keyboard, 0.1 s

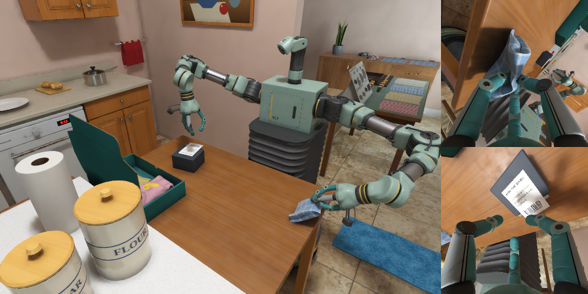R -131 530 1087, 14 98 -11, 14 9 99, 45, tips 0 -31 146, 26 15 147, -26 16 146. L 331 622 704, -65 56 51, -75 -40 -52, 1, tips 0 8 147, 9 -4 148, -7 -4 147. Base. Camera 710, -1 50 87, 100 1 0

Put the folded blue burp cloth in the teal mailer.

R> x1 L> a3 r6 w1 k2 l3 z44
